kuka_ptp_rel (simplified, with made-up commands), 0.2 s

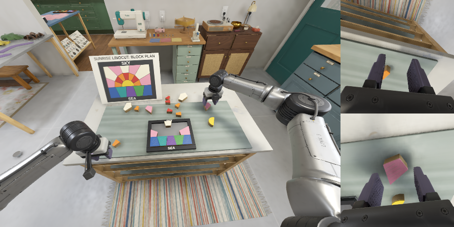R joints 86 64 -94 79 90 -83 -144, 552 -506 802, 0 0 -100, -37 -93 -1, 58. L joints 83 34 -86 102 84 -91 47, 520 131 821, 0 0 -100, 35 94 0, 42. Torso joints 252. Base. Head -29 51. Camera 227 -37 1316, 55 -31 -77, -49 -87 0

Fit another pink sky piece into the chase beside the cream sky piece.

R: PTP_REL {A1 -1.10, A2 -0.15, A3 -0.06, A4 -0.39, A5 -0.23, A6 1.12, A7 -0.20}
